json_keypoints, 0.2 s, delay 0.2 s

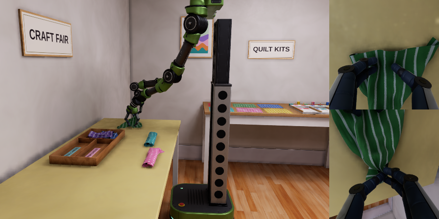R 555 -202 872, 31 0 -95, 95 1 31, 0, tips 0 -5 145, 12 6 147, -12 5 147. L 550 -55 823, 0 0 -100, 100 -3 0, 31, tips 0 25 145, 12 -23 146, -12 -23 147. Base. Camera 159 2000 1326, 7 -98 -18, -100 -7 1
{"right": {"points": [518.1, -202.2, 986.6, 545.6, -202.2, 869.4, 564.6, -202.1, 875.6], "thumb": [0.0, -4.8, 145.3], "index": [11.5, 6.5, 147.2], "middle": [-11.5, 4.6, 147.3]}, "left": {"points": [549.8, -55.4, 943.2, 575.0, -56.3, 823.2, 524.5, -54.7, 823.2], "thumb": [0.0, 24.5, 145.4], "index": [11.5, -23.3, 146.4], "middle": [-11.5, -23.0, 146.8]}, "base": [0.0, 0.0, 0.000]}

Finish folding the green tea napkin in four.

{"right": {"points": [518.0, -202.0, 986.8, 545.3, -202.0, 869.5, 564.6, -201.9, 875.7], "thumb": [0.0, 12.1, 136.4], "index": [11.5, -8.2, 140.1], "middle": [-11.5, -9.1, 140.6]}, "left": {"points": [549.9, -56.2, 934.1, 575.2, -56.9, 814.1, 524.5, -55.4, 814.2], "thumb": [0.0, 24.7, 146.1], "index": [11.5, -24.0, 146.8], "middle": [-11.5, -23.3, 146.9]}, "base": [0.0, -0.1, 0.000]}
